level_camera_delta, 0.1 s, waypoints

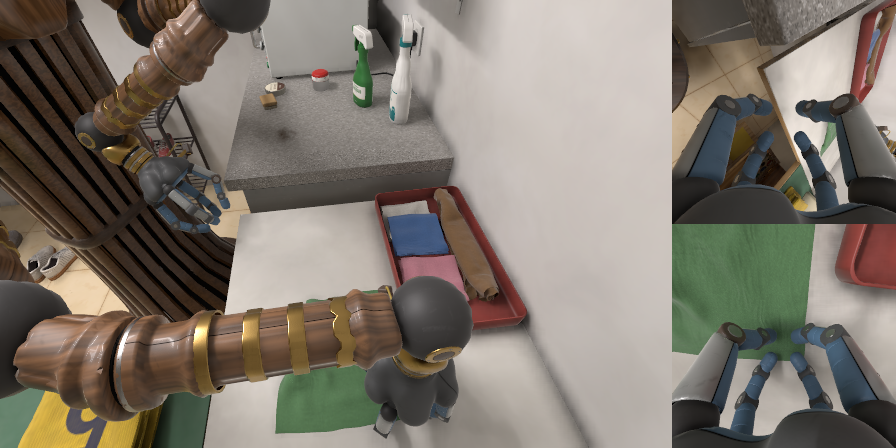R 77 580 143, -1 100 0, 84 0 -55, 36, tips 0 -28 179, 27 0 179, 0 27 178, -28 0 179. L -330 534 535, 65 74 -17, 69 -48 55, 53, tips 0 36 179, 36 0 179, 0 -37 179, -36 0 179. Base. Camera 1419, -4 74 68, 100 5 0

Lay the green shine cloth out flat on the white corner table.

R520506479500504500504t500500500i503501501m500505503r497501501 L500500500500500500499t500500500i500500500m500500500r500500500 B500500500
